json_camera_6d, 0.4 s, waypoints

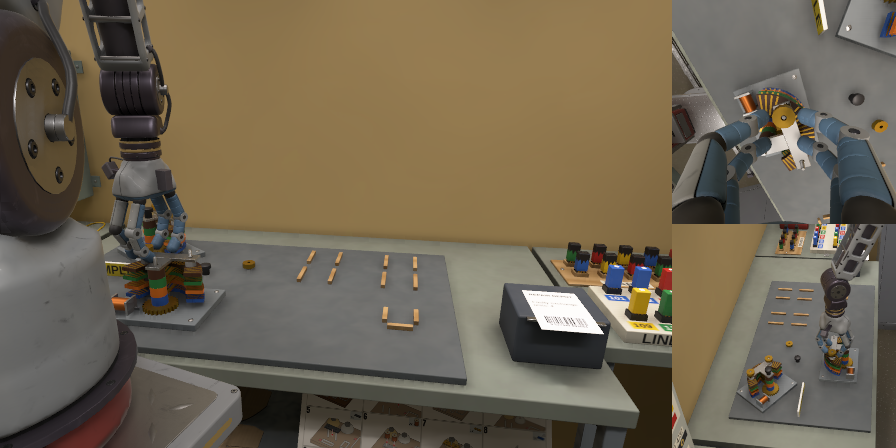R -304 39 763, -1 95 30, 44 -27 86, 31, tips 18 -24 147, 18 23 147, -18 23 146, -18 -23 147. Base. Camera 388, 1 -95 -31
{"arm": {"position": [-0.304, 0.039, 0.763], "rotation": [-0.896, -0.139, 0.422, 0.444, -0.268, 0.855], "gripper": 0.031, "thumb": [0.018, -0.024, 0.147], "index": [0.018, 0.023, 0.147], "middle": [-0.018, 0.023, 0.146], "ring": [-0.018, -0.023, 0.147]}, "base": [0.000, 0.000, 0.000]}

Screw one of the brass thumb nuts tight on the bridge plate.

{"arm": {"position": [-0.305, 0.034, 0.779], "rotation": [-0.874, 0.141, -0.464, -0.485, -0.259, 0.835], "gripper": 0.031, "thumb": [0.018, -0.024, 0.147], "index": [0.018, 0.024, 0.147], "middle": [-0.018, 0.023, 0.147], "ring": [-0.018, -0.023, 0.147]}, "base": [0.000, 0.000, 0.000]}
